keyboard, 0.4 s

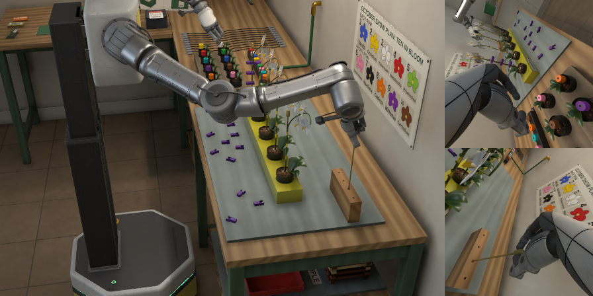R 379 898 1408, 34 94 -3, 10 0 99, 1, tips 18 38 122, 19 64 124, 7 47 80, -11 44 71. L -33 942 2302, 48 87 12, -24 0 97, 13, tips 16 -30 123, 18 -71 124, 7 -47 80, -11 -44 71. Base. Camera 1163, -1 54 84, 100 2 0

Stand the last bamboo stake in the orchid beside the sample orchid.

R> a1 r7 x1 thumb 1 10 -4 index 2 -9 -6 middle 0 -1 -4 ring 0 0 -3 L> x1
